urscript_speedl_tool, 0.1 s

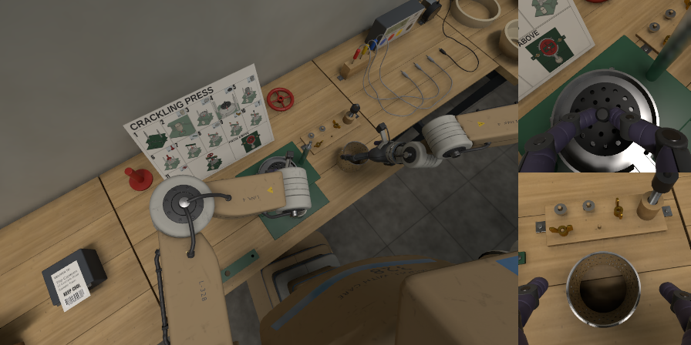R 354 742 348, -20 87 46, 92 0 40, 114, tips 0 -66 146, 0 65 147. L 78 713 256, 2 83 55, 99 4 -10, 7, tips 0 11 145, 0 -13 146. Base. Camera 855, 1 94 34, 100 -1 0

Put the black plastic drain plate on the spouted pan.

speedl(in_tool([0.000, 0.000, 0.000, 0.00, 0.00, 0.00]), a=5) # right
rq_move(24) # right
set_thumb([0.000, 0.000, 0.000]) # right
set_index([0.000, 0.000, 0.000]) # right
speedl(in_tool([-0.007, -0.002, -0.001, 0.00, 0.00, 0.00]), a=5) # left
rq_move(255) # left
set_thumb([0.000, 0.000, 0.000]) # left
set_index([0.000, 0.000, 0.000]) # left
set_base([0.000, 0.000, 0.00])
